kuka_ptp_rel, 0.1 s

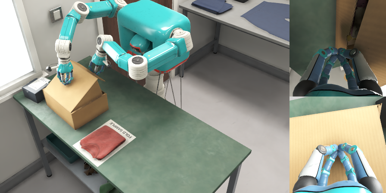R joints 110 22 -106 53 -60 71 6, 598 -59 188, 15 0 -99, -76 -64 -12, 3, tips 0 -9 123, 10 0 124, 0 7 122, -8 0 123. L joints 87 21 -69 104 -113 86 147, 415 -55 159, 32 -19 -93, 66 75 8, 5, tips 0 9 123, 9 0 124, 0 -9 123, -7 0 122. Torso joints 417. Base. Camera 1192 1290 1257, -50 -58 -64, -74 67 -3

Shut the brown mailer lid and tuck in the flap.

R: GRIP(8.3)
L: PTP_REL {A1 -0.07, A2 -0.06, A3 -0.08, A4 -0.25, A5 -0.09, A6 -0.14, A7 -0.18}
L: GRIP(5.1)
L: SET_ring({ring_x -1.2, ring_y 0.0, ring_z 0.6})
